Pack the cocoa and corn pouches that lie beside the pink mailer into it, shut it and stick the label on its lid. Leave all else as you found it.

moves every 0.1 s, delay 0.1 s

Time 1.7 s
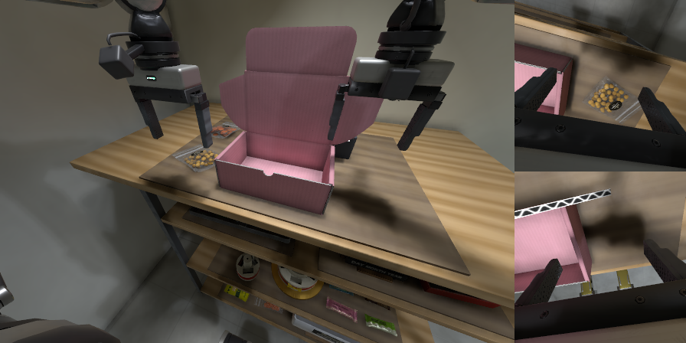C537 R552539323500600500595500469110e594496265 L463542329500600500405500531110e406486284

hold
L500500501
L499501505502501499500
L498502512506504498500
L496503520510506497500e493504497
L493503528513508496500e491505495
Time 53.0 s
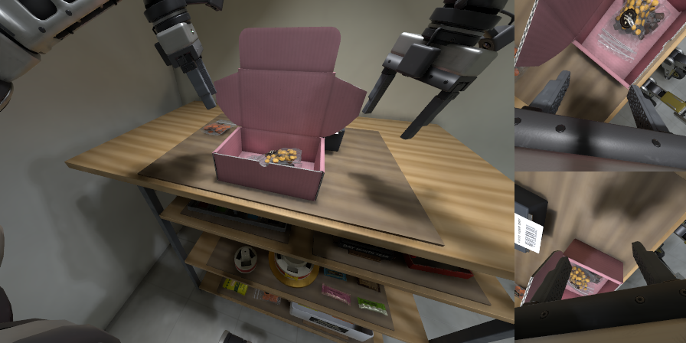C537 R565533333485597517525520405082e600495259 L475526354531594512519506402077e410509306

R509495515500532512500 L489486530498496502500
R507495516499532513495 L490487529498496502500
R505495516499532513500 L492489529498496501500
R503496516498531514495e499499500 L494490527498496501497
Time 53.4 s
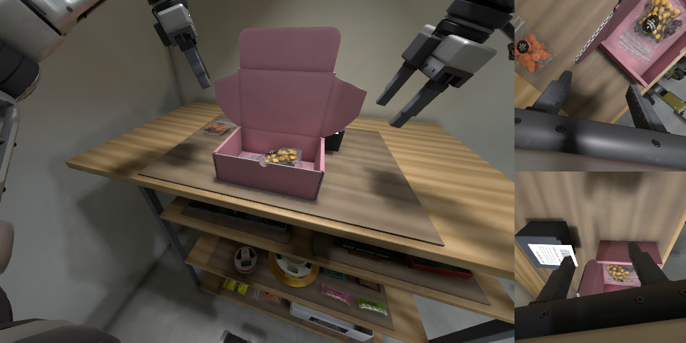C537 R568531340477594525474519405072e601496259 L470521367528595510525502403073e420505310

R500498516497531515500 L496493524498496502500
R497498515497530515500 L499495520499497502500
R493500513497525513500 L504500514499498501500
R491502510498520510500 L506503507499498501500
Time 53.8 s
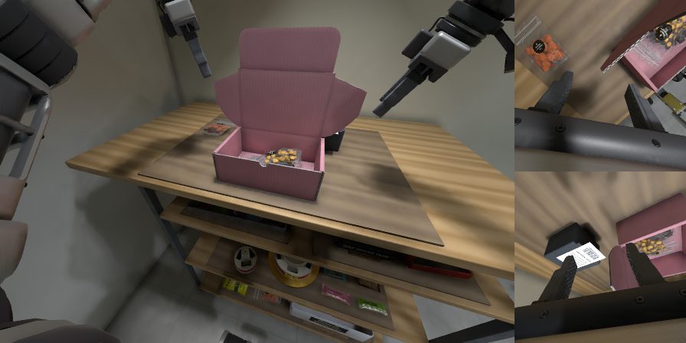C537 R567530346470590532437506423067e600496259 L469519375526596508529500404070e430502313

R493502505499511506500 L504503503
hold
hold
R500500500500500500500
hold
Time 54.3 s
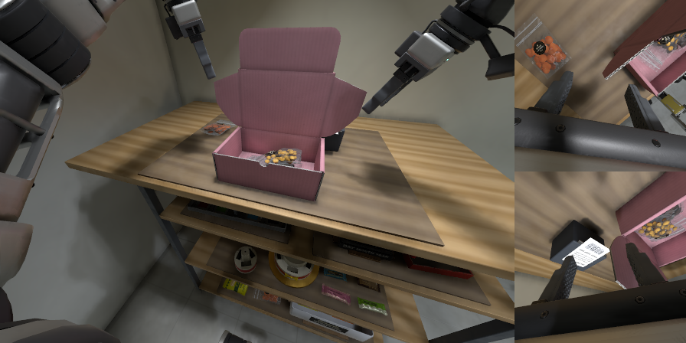C537 R565530348468588535427500432067e600496260 L471520376525596508530500405070e434502313

R499501501 L502501500
R493503503 L508506498
R487505506 L515511496
R483506507 L518514495
R483506507 L518514495
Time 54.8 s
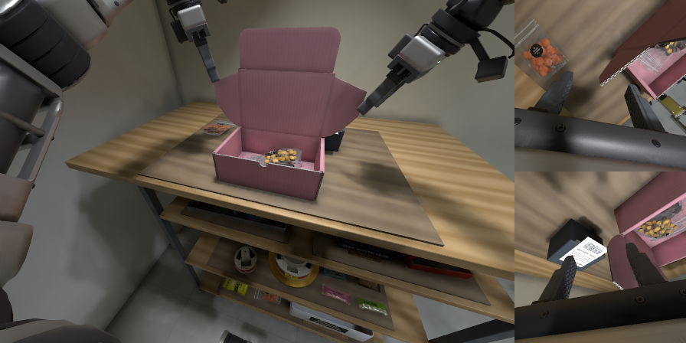C537 R562532349468588535427500432067e599496262 L474522376525596508530500405070e433503314

R486505506 L514511496500499500500e498501501
R490503502500499500466 L509507497500499500465
R492502494 L503503492
R492501486500500500460 L499501486500500500460
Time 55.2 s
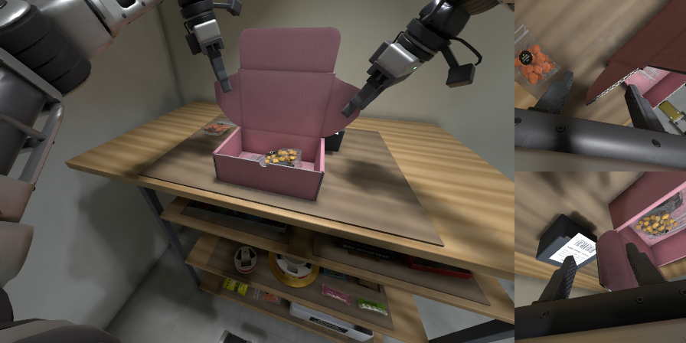C537 R556534351468588534427500432065e596497264 L480527374525597508531500405063e432504314

R493499482500501500465 L496499484500500500465
R493499483500500500500 L497499485
R500501490 L495500492
hold
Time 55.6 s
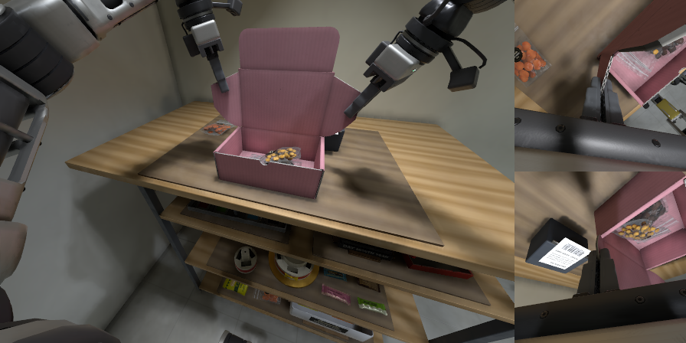C537 R552534344467588534428500431002e599495260 L480527367525596508530500405002e425505312

hold
R504500500
hold
hold
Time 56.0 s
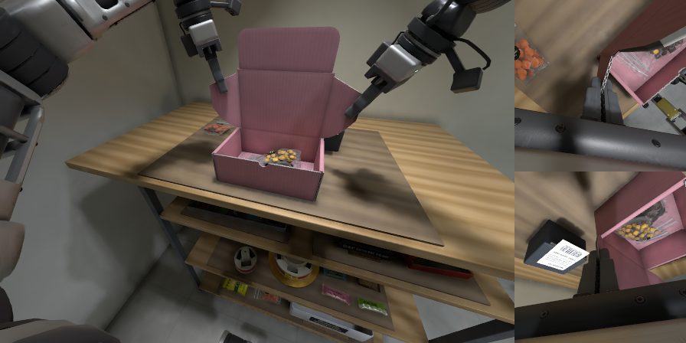C537 R552534344467588534428500431002e599495259 L480527367525597508530500405002e425505312

R502500498499507500500e498493495 L497499500500494500500
R500500497499512500500 L498499498500489500500
R497500495500517499500 L499499496500484500500
R495500495500521499500 L500500495500481500500
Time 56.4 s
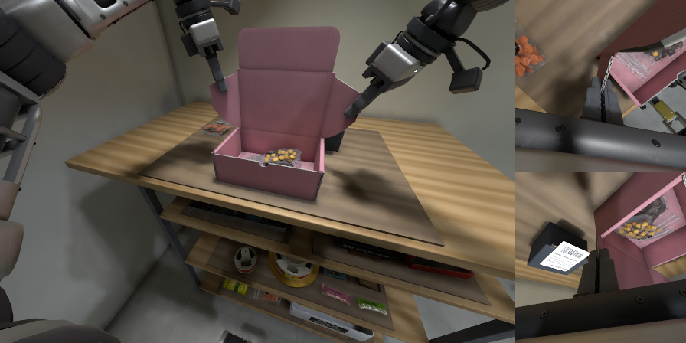C537 R551534343469588536423500436002e599492258 L480527366524597509536500407002e424505312

R494500495500522499500 L501500494500480500500
R493500495500522499500 L502500495501479500500
R492500496500522499500 L502500495501479500500
R491500496500522500500 L502500494501480499500
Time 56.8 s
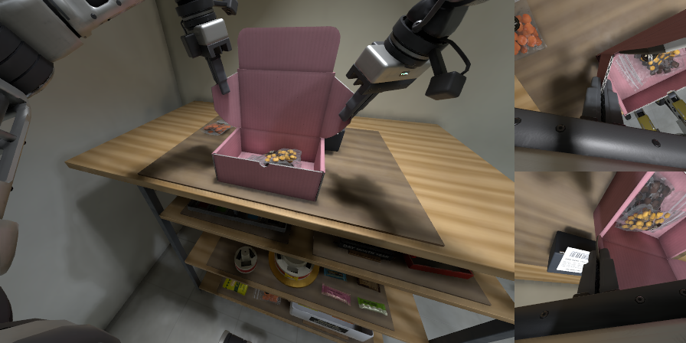C537 R548534341482588545408500462002e595485254 L482527363521596516560500420002e422504310

R491501496501522500500 L503501494502480499500
R490502496502521499500e471479494 L504501494503480499500
R490502497503521499500e471482497 L504501494504481498500
R490502497504520499500e476489500 L503502493504482497500
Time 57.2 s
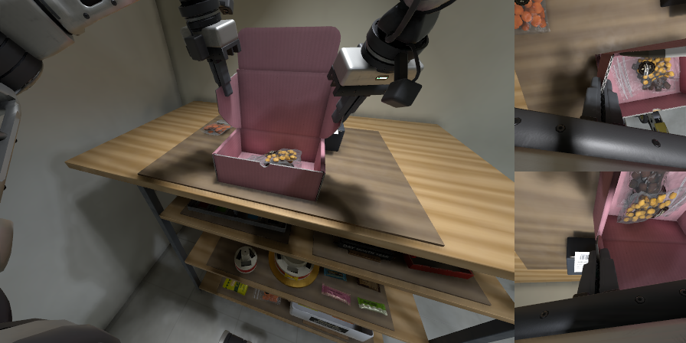C537 R543534339497586550400501492002e584477252 L483527360517596524580501441002e420503309

R490504497505519500500e479493501 L504503492506482497500
R490505497507518500500e481495502 L503504491507483496500
R491506496509515499500e484496501 L502506490509487495500
R492508495511512498500e486496500 L501507490511490494500
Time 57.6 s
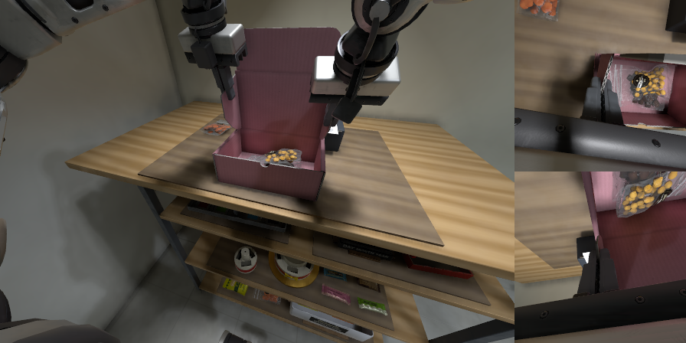C537 R539536338513581557402501520002e575473252 L485528357513592536593501463002e417502307

R494510494512508498500e488496499 L499509490512493495500
R496510493513504497500e491497499 L498510490513496495500
R497511493513502496500e493499502 L497512490514498495500
R498512494513501495500e494502506 L496512490514499495500
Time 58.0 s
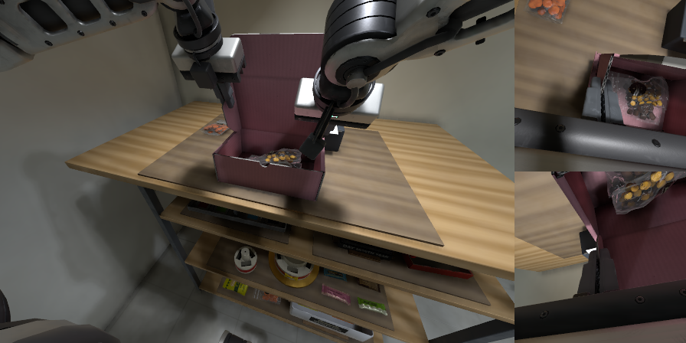C537 R537540335523568570405499532002e570471251 L485531352516583554596499473002e409505304

R499512495513500495500e495505510 L496513491514500496500
R499512496512500495500e496508513 L497514492513501496500
R500511497511499495500 L497513494512502497500
R501510497508498495500 L497512495510502499500
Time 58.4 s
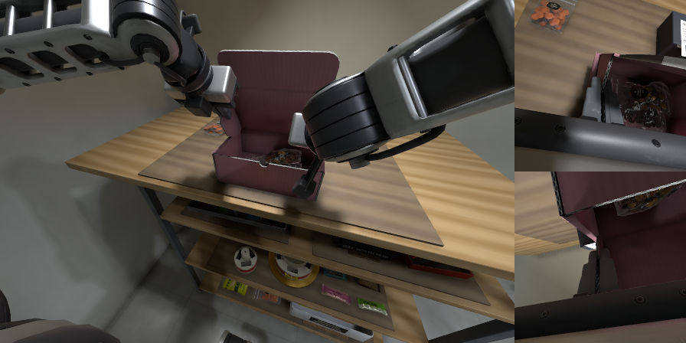C537 R536544333526549583405499531002e567473254 L484536348521567571596499473002e401510300

R501506498504498497500 L498508497505501500500
hold
hold
hold
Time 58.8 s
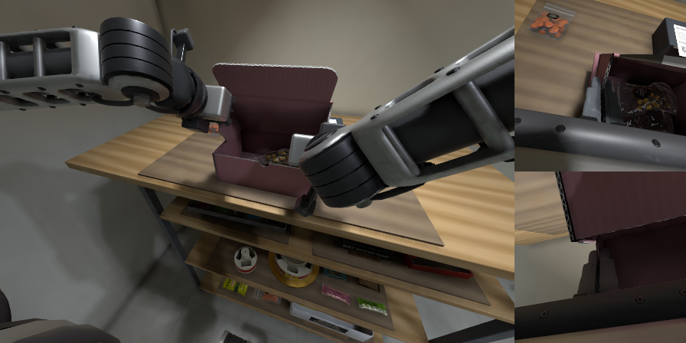C537 R536547332526539588404500528002e565474257 L483539347523559577596500471002e399514298

hold
R500501501
hold
hold
hold
hold
L500500500500500500500
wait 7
L500500500500500500524
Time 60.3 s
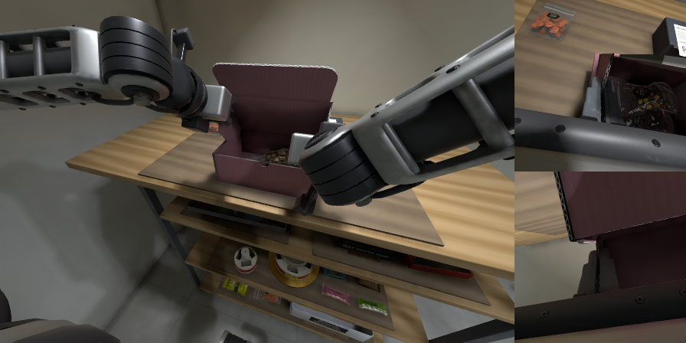C537 R536547332526540588404500528002e565474257 L483539347523559577596500471002e399513298

hold
hold
hold
hold
L496492488499500500500
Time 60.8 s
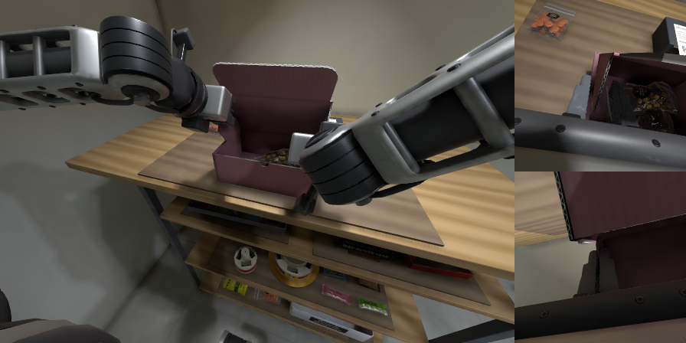C537 R536547332526540588404500528002e565474257 L483539347523559577596500471026e399513298

L491480473499501500504
L487473474499507509500
L485473487499515521508
L485472503499519526500
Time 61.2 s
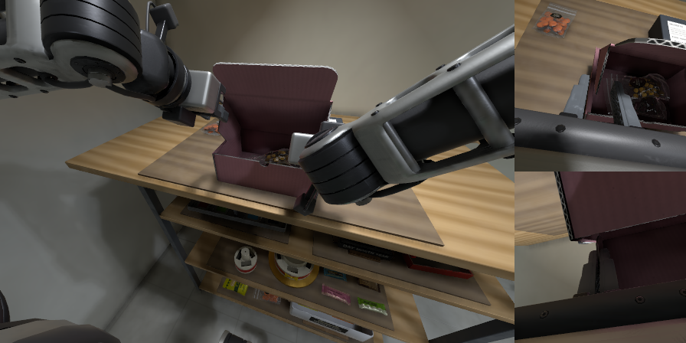C537 R536547332526540588404500528002e565474257 L480531339524561576594505467030e396512295

L485470516499521526510
L489468524500522526500
L494467527501523526510e515481505
L506466525501524525500
